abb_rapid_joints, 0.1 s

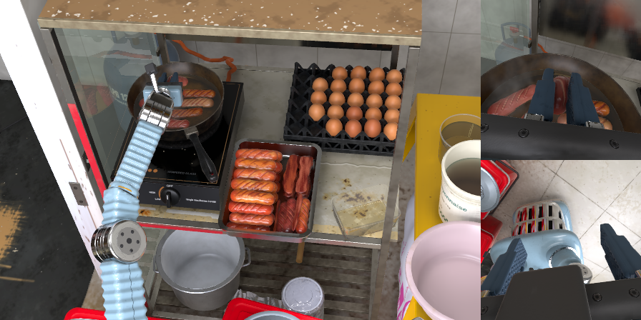R joints -64 15 -55 66 -8 109 7, 424 -202 276, 0 0 -100, 0 -100 0, 94. L joints 59 34 43 39 -67 34 -153, 558 820 237, 59 73 -33, 78 -63 0, 19. Torso joints 240. Camera -12 -466 1518, 33 56 -76, 81 -58 -7
T_ROB_R: MoveAbsJ [-63.7,15.1,-54.9,65.6,-7.8,108.7,7.1], vmax, fine, tool0;
T_ROB_R: g_MoveTo 94.0;
T_ROB_L: MoveAbsJ [58.7,34.0,42.9,39.1,-67.5,33.9,-153.1], vmax, fine, tool0;
T_ROB_L: g_MoveTo 19.3;
Set_torso [239.5];

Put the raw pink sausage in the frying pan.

T_ROB_L: MoveAbsJ [58.6,35.9,41.6,38.3,-68.3,32.4,-152.0], vmax, fine, tool0;
T_ROB_L: g_MoveTo 18.5;
